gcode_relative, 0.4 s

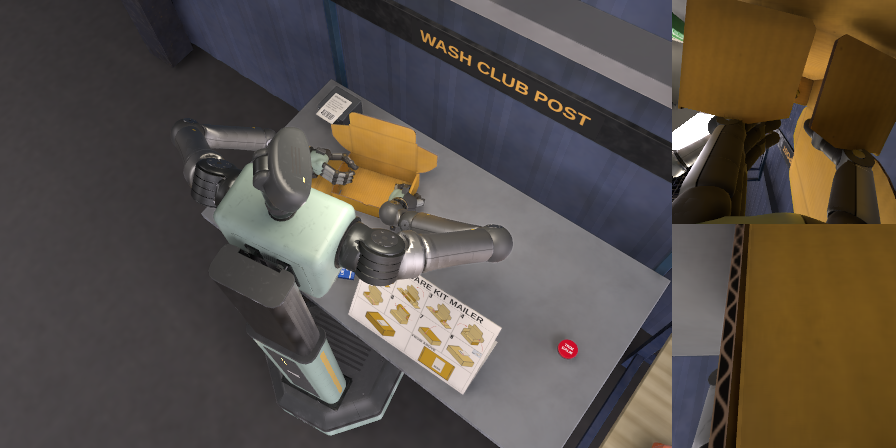R 496 -111 37, 70 6 -71, -9 100 1, 11, tips 0 -18 145, 23 10 144, 0 10 142, -23 10 143. L 458 96 86, 8 -97 -24, 97 13 -20, 26, tips 0 33 145, 23 -9 147, 0 -11 146, -23 -11 147. Base. Camera -398 -545 1864, 34 30 -89, 48 -87 -11

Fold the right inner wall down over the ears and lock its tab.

T1 G91 G1 X-1.2 Y-0.5 Z7.0 A-0.3 B1.0 C0.2 S32.5
T1 M100 (thumb) 0.0 -5.2 0.1
T1 M100 (index) 0.0 11.7 2.2
T1 M100 (middle) 0.0 12.7 3.3
T1 M100 (ring) 0.0 11.9 3.4
T2 G91 G1 X-0.3 Y0.2 Z-0.1 A0.0 B0.0 C0.0 S26.1
